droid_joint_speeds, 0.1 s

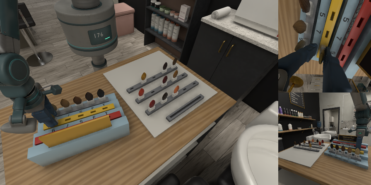R joints 37 63 72 0 45 68, 568 -409 87, -1 0 -100, 97 -26 -1, 23. Torso joints 382. Base. Camera 954 -311 551, -52 40 -76, 59 80 2

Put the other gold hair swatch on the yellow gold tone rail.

[0.00, -0.32, 0.06, 0.00, 0.26, 0.00, 0.74, 0.000, 0.000, 0.000, 0.00]
